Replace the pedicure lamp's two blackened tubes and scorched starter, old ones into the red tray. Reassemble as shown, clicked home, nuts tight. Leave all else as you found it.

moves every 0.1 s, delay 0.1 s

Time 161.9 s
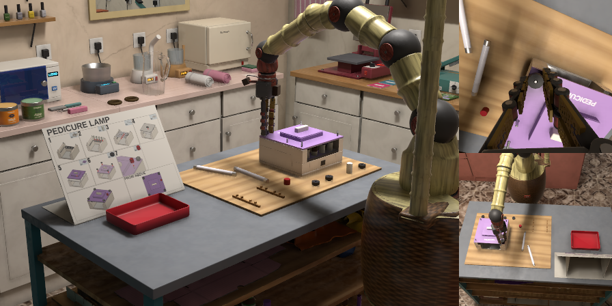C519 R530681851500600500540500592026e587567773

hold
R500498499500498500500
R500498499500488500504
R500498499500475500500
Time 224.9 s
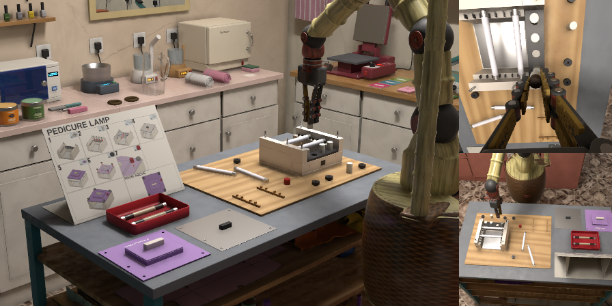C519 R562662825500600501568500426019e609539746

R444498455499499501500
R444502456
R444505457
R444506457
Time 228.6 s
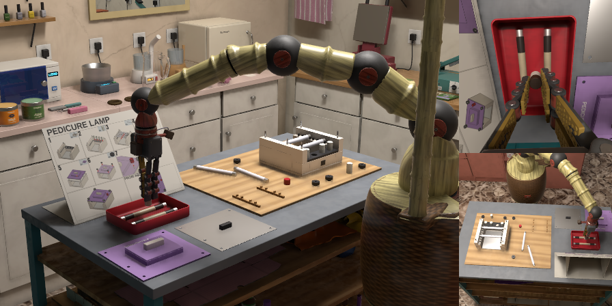C519 R438696731500600500569500428019e537589717

R501518500
R502508500
R503501500
hold
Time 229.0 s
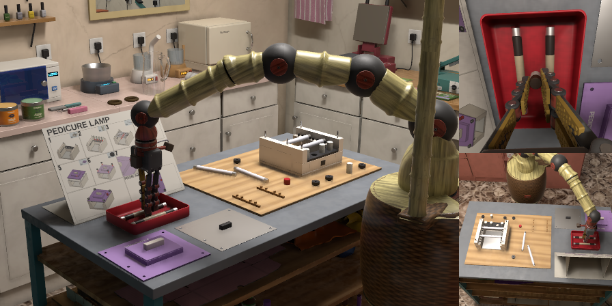C519 R438706731500600500569500428019e535594717

hold
hold
R502498500500499500510
hold
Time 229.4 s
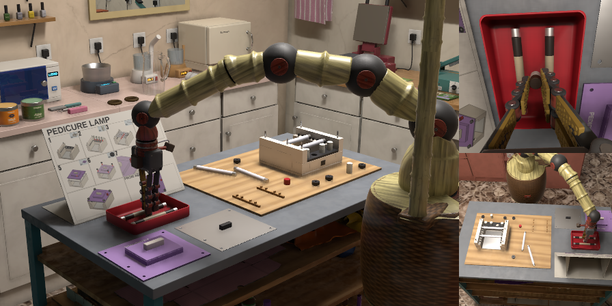C519 R438705731500600500569500428019e535594717

R502497500500500500500
hold
hold
hold
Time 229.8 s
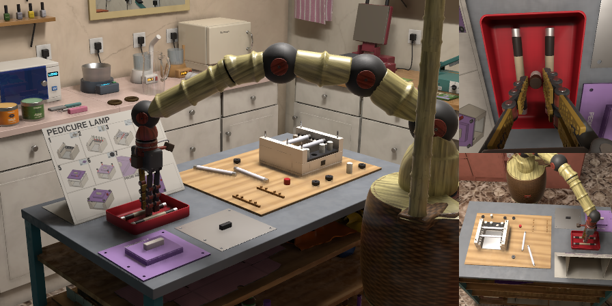C519 R438705731500600500569500428029e535594717

hold
hold
R502498500
hold
R503498500
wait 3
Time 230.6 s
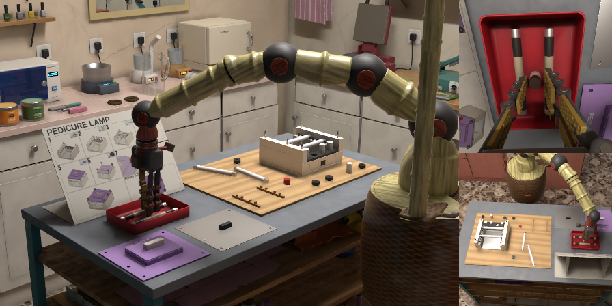C519 R439705731500600500569500428029e535593717

R502485500
R505471502500500500503
R517459509
R533460517
R546464525
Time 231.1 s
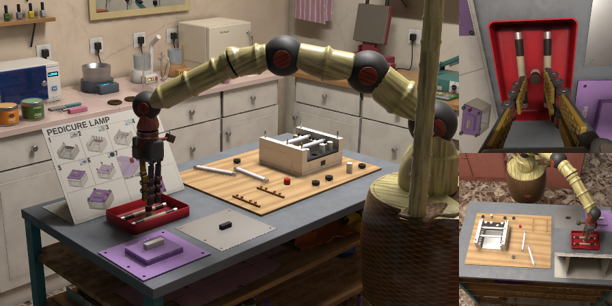C519 R441697732500600500569500428029e539586718

R554469530500500500503
R559476533
R561479534
R561483534
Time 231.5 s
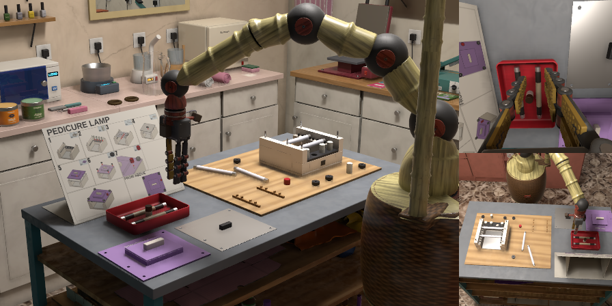C519 R461684744498600500569501428032e554566722

R561484535
R562487535500500498500
R563488535
R563490535
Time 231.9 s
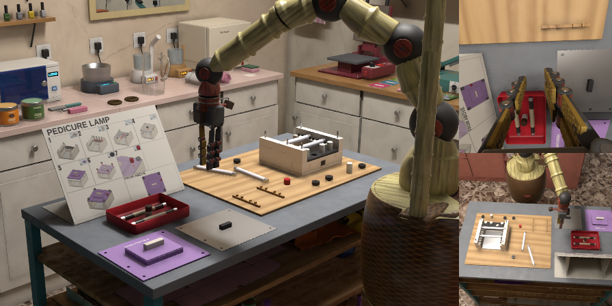C519 R485678758499600500569501428032e571552727

R563491535
R563493535
R563494536
R563494536
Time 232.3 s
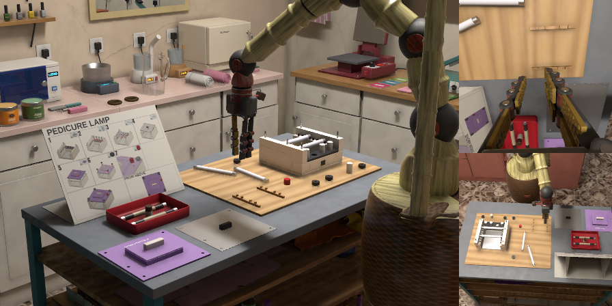C519 R513675774499600500569501428032e590543731

R564496536
R564497536
R563499536
R563501536
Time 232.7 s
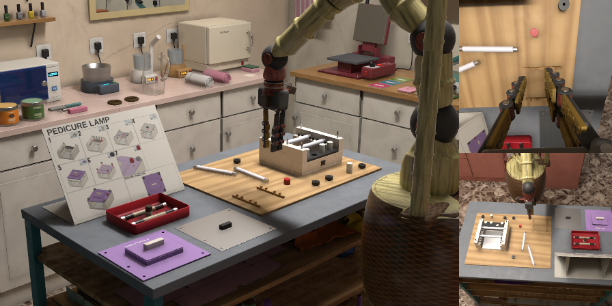C519 R538673788499600499569500428032e603538734

R564502535
R564504536
R563505536
R563509536
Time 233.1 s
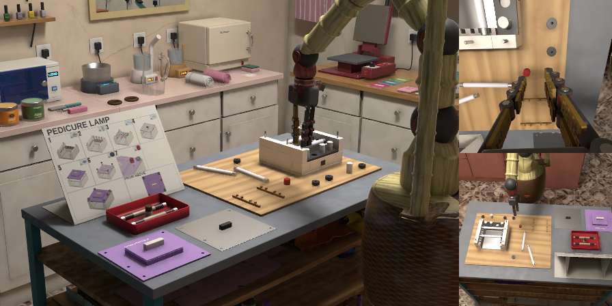C519 R563675802499600499569500428032e612538738

R562512535501500498500
R561517534
R559521533
R553528529
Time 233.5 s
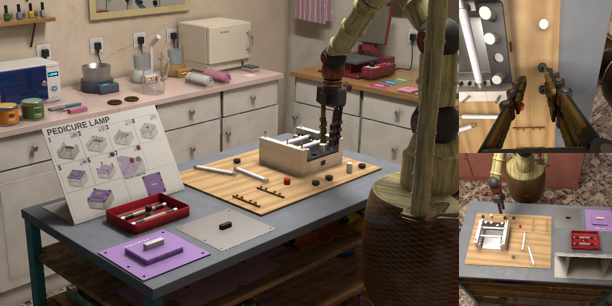C519 R584679815499600499569500428032e618539745

R545533524
R529534516
R516529508
R505517502
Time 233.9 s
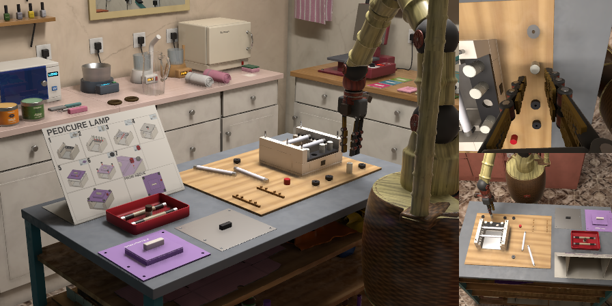C519 R602692825499600499569500428032e622546756

hold
hold
hold
R501499499
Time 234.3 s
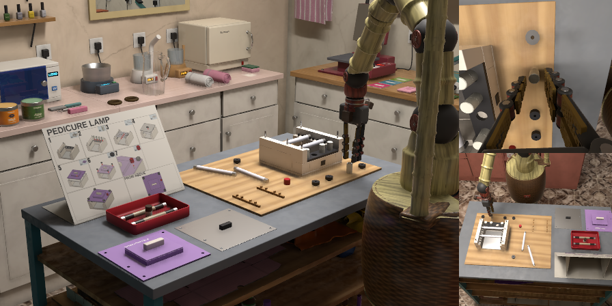C519 R603697825500600500569500428032e622548759

hold
R500499499
R499499498
hold
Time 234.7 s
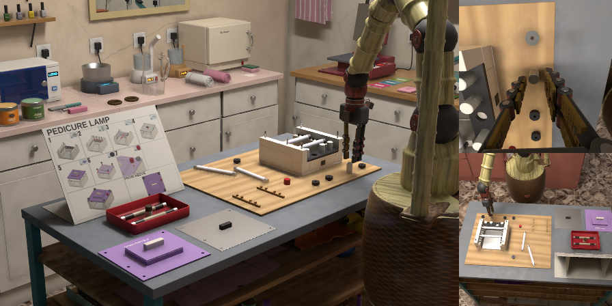C519 R603697826500600500569500428032e622548759

R499499498
hold
hold
hold
R499499499
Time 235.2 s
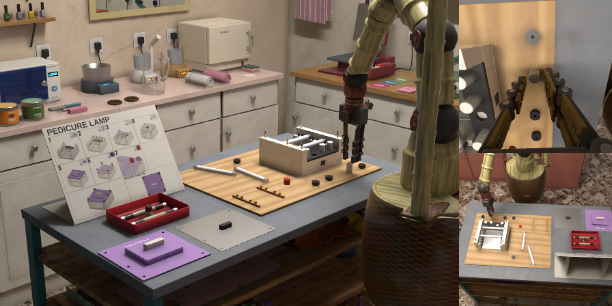C519 R603697825500600500569500428032e622548759

R498502499
R498507498
R499512498
R500514498
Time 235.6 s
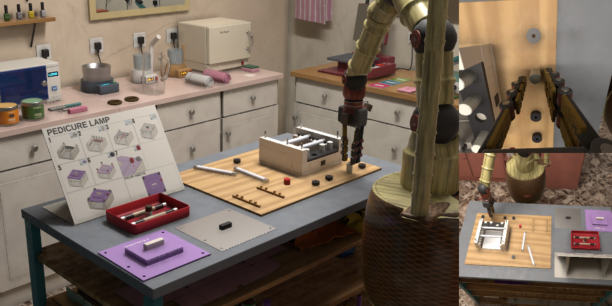C519 R602700825500600500569500428032e621550761

R500512499
R500506499
hold
hold
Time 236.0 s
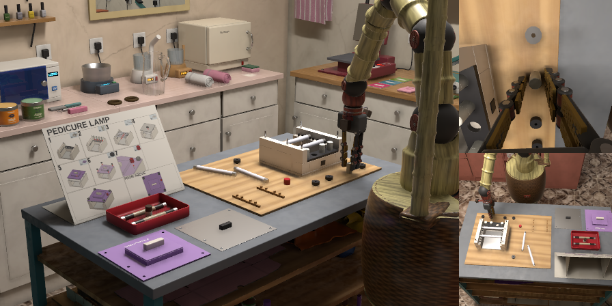C519 R602704825500600500569500428032e620552763

R500498499500500500480
hold
hold
hold
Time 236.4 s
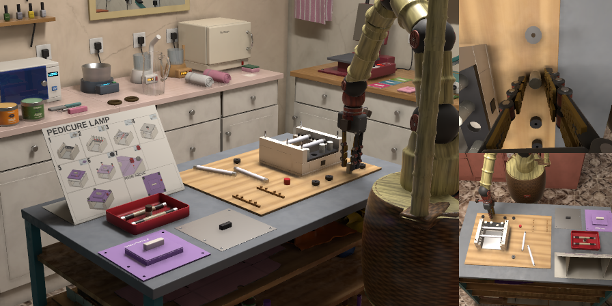C519 R602704825500600500569500428032e620552763

hold
hold
hold
hold
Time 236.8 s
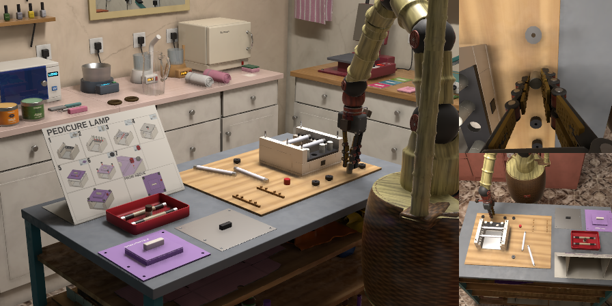C519 R602704825500600500569500428020e620552763

hold
hold
R500498498501500500504
hold
hold
